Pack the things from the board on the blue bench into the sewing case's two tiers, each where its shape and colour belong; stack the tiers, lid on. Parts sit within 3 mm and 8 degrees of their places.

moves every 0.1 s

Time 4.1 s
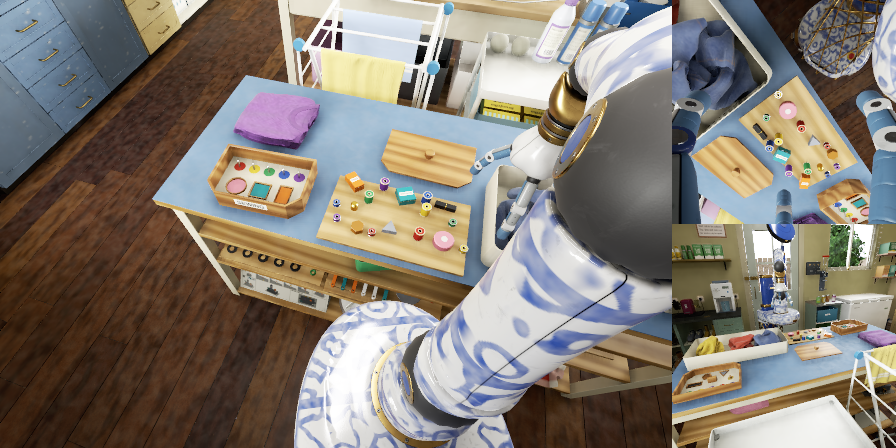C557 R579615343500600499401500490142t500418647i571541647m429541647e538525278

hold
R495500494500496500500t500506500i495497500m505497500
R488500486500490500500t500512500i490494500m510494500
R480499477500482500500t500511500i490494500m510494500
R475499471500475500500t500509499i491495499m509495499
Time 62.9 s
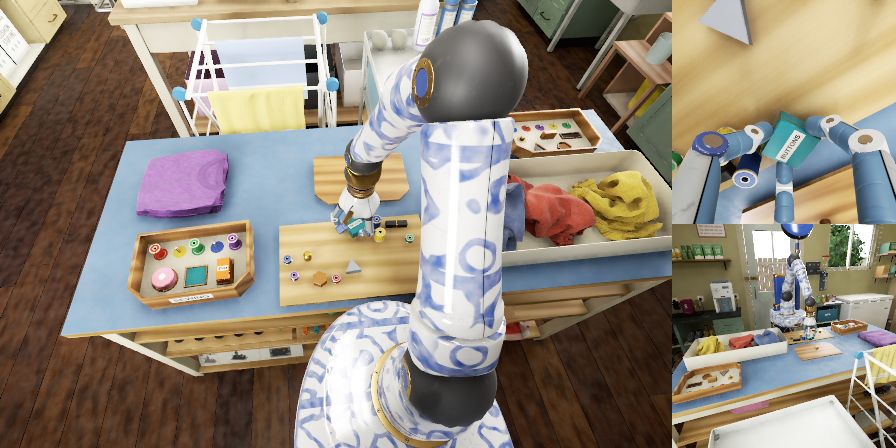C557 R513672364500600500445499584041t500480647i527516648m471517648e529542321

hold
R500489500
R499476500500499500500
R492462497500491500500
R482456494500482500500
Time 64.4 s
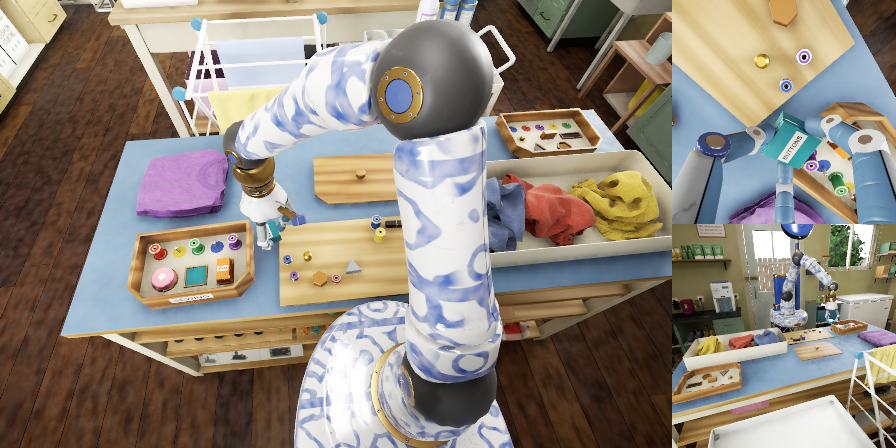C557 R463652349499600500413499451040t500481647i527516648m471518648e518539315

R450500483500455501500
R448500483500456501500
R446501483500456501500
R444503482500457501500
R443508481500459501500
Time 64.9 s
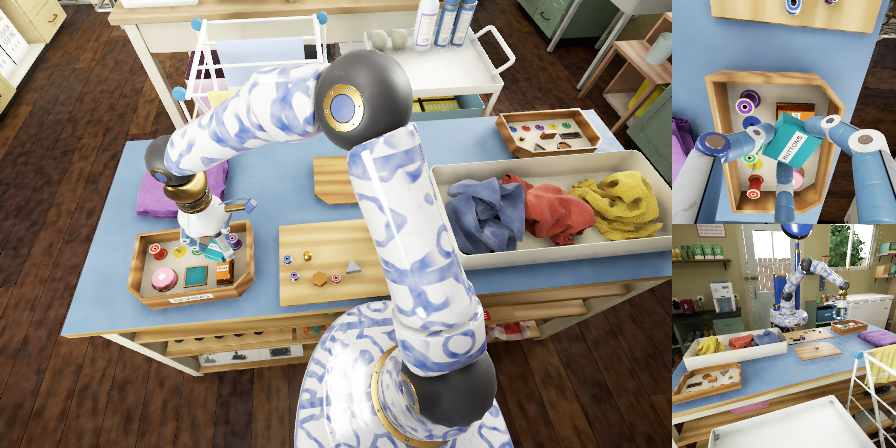C557 R435652340500600498475498403040t500481647i527516648m471518648e504551323

R447515483500464501500
R463526488500475501500e471533510
R482534494500486501500
R495529499
R499520500501499501500
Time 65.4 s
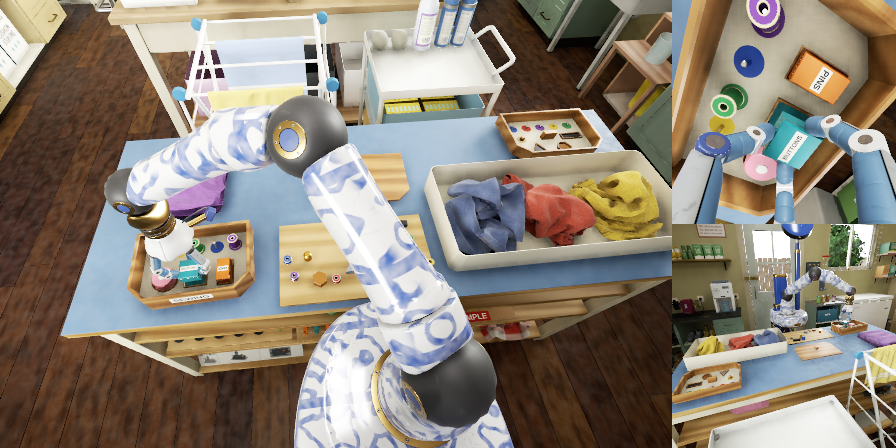C557 R419665335500600498514498401040t500481647i527516648m471518648e491566328

R501510500501500501500
R501503500
hold
hold
hold
R500501502499500500500
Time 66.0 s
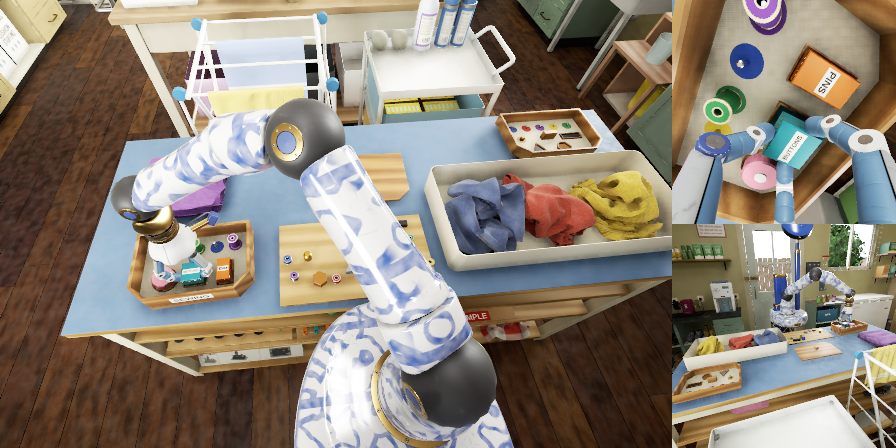C557 R419668335499600499515499401040t500481647i527516648m471518648e490567328

R500503503
R500505502499501499500
R500506500
R500506500
R500505500
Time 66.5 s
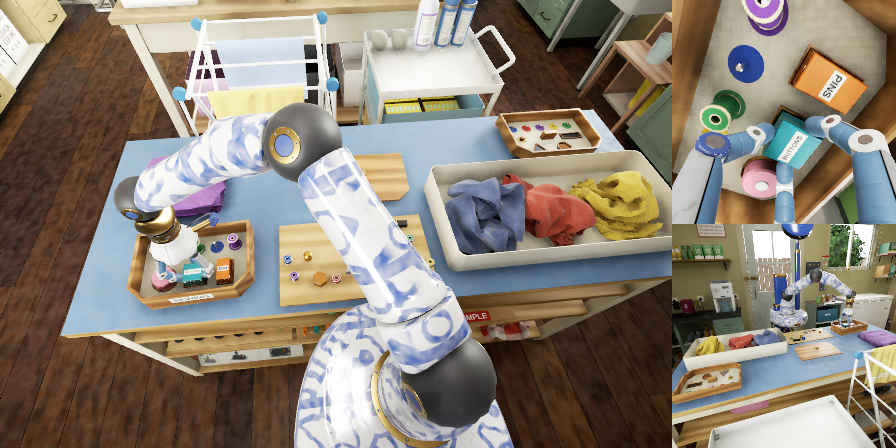C557 R419670336500600497514497401040t500481647i527516648m471518648e489569329

hold
hold
hold
Rt500494499i506503500m494503500
R500500500t500495498i506504500m493504500
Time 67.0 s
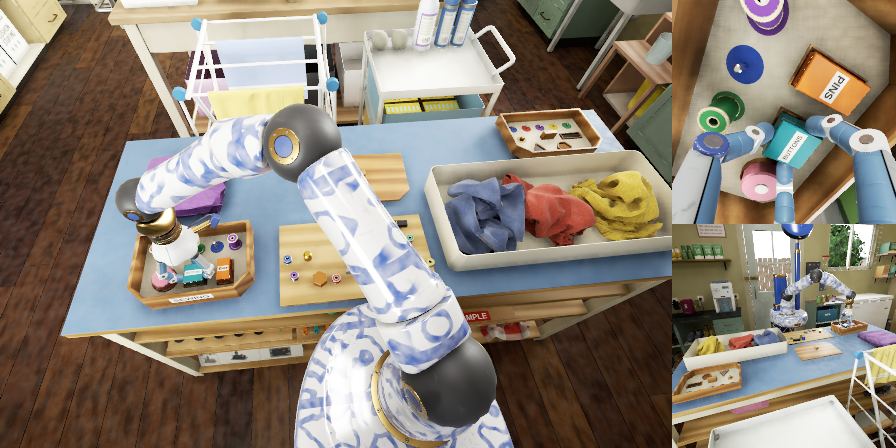C557 R418671335500600497514497401044t500479646i529517648m469518648e489569329

Rt500495498i506504500m493504500
Rt500495500i502502499m497502499
Rt500498501i499499499m500500499
Rm501499499
Rt500501501m501499499
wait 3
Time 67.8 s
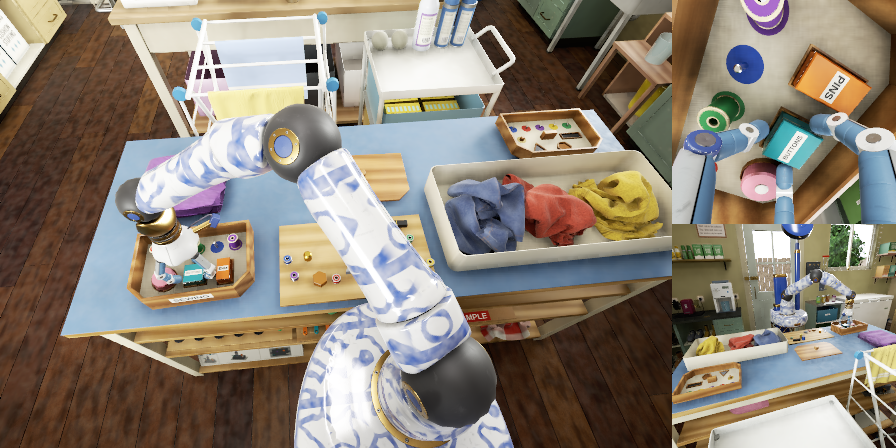C557 R418671335500600497514497401051t500475647i532518647m466520647e489569329

R500492500
R500485500
R500488500
hold
R500500500
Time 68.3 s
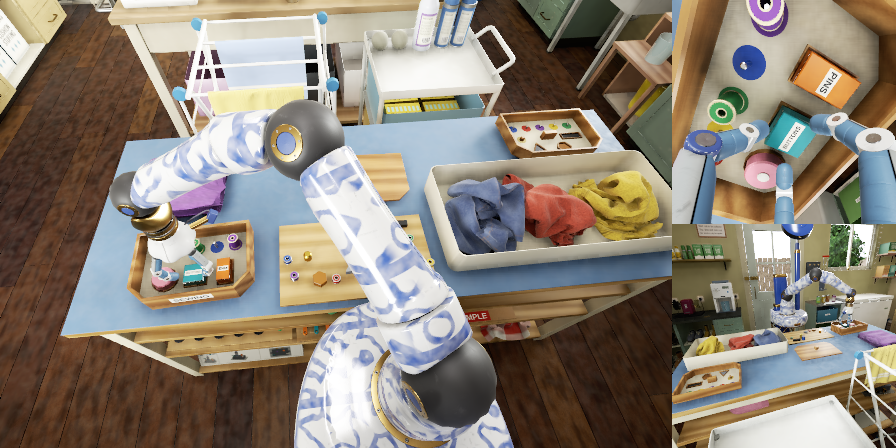C557 R418667335500600497514497401051t500475647i532518647m466520647e490567328

hold
R501498500i497499500m503498500
R502489501i493496500m507495500
R506479501500502500500i491495500m511493500
R523476505500506500500i496497500m510494500
R542480509500511500500i496497500m505497500
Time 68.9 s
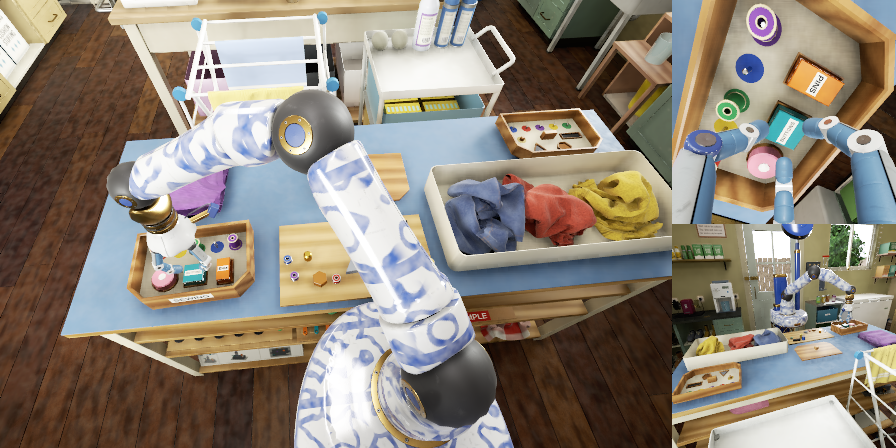C557 R422660336500600497510497401039t500475647i524514647m475514647e495562327

R556487513500515500500t500502499i497498499m502499499
R560493513500517500500t500500499i498499500m501499500
R562498514500519499500t500499500
R562500514500521499500
R562500514500522499500t500500501
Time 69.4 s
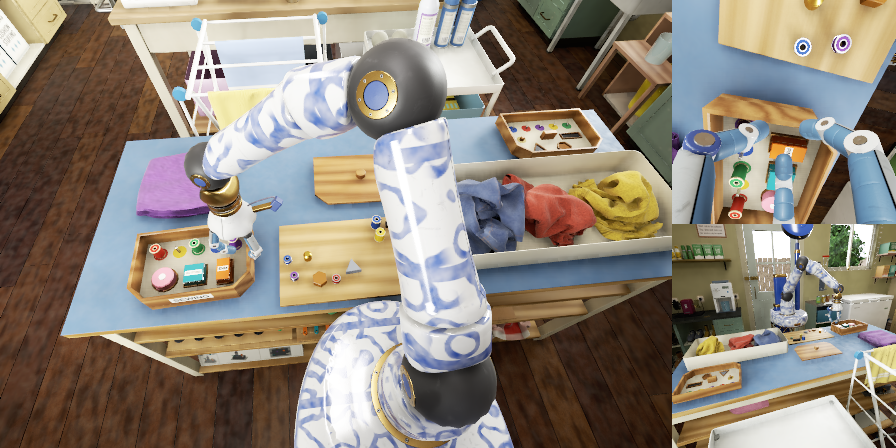C557 R453657343499600499479498402035t500475646i522513647m478513647e516547323

R562500514500522499500
R562500514500522499500
R561500514500523499500
R561500513500523499500
R562500514500522499500
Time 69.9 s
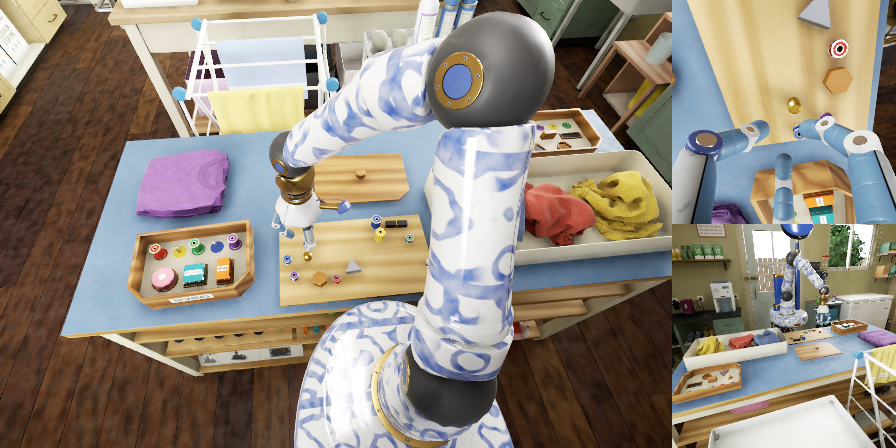C557 R481657349498600499445499417035t500475647i522513647m478512647e532538315

R562500514500522499500
R561500514500521499500
R561503514500519499500
R559506514500517499500
R550512511500514499500
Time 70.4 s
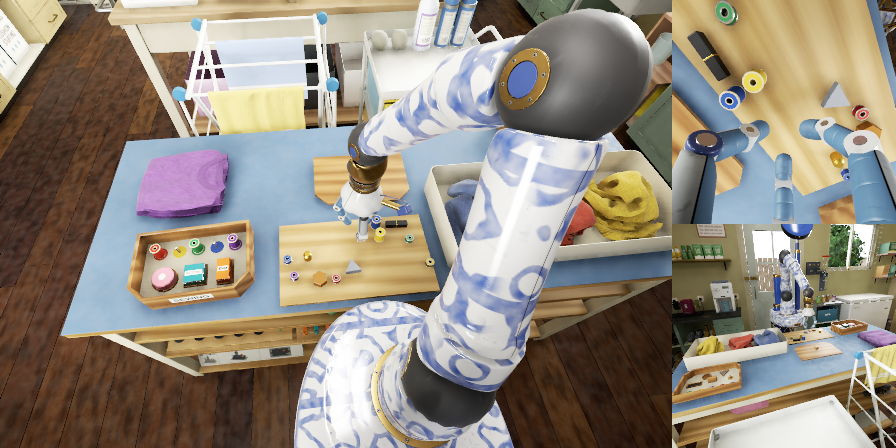C557 R516658357499600500417499445035t500475647i522513647m478512647e544535309

R540516509500511499500
R524516506500507499500
R512514503500505499500
R503509500
hold
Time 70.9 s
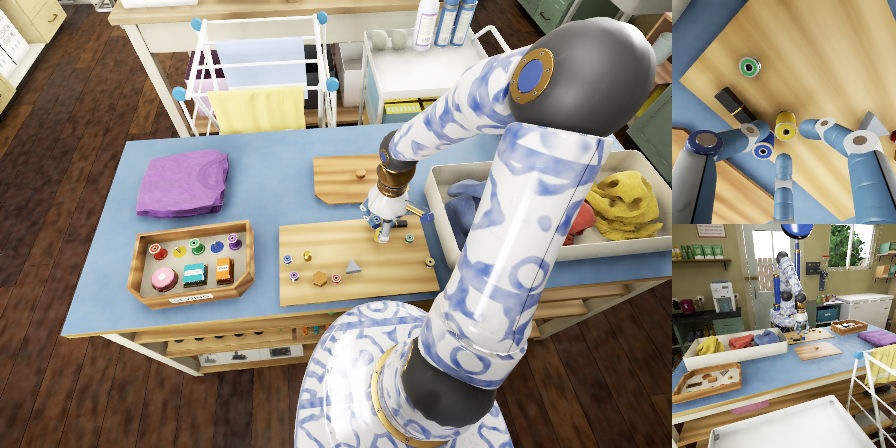C557 R528665359499600500410499456035t500475647i522513647m478512647e548538313

hold
hold
R499507499
R498514499
R498516499
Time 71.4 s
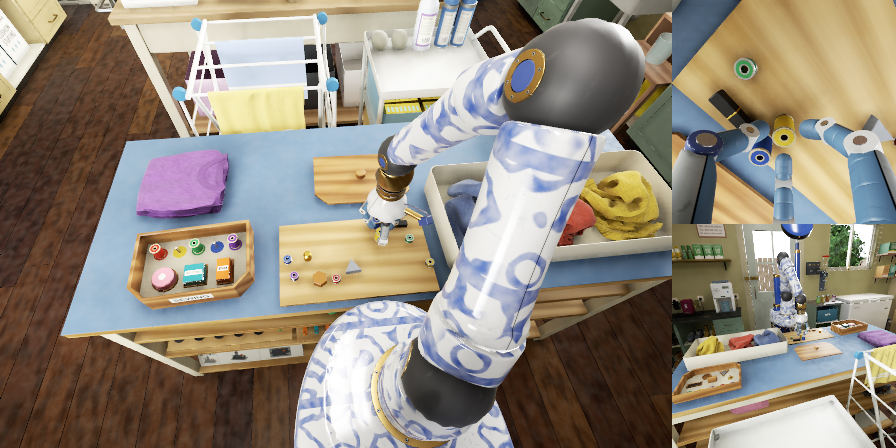C557 R528668359500600500410500456035t500475647i522513647m478512647e548540316

R499512499
R499506500
R500502500
hold
hold
Rt500506500i496498500m505497500
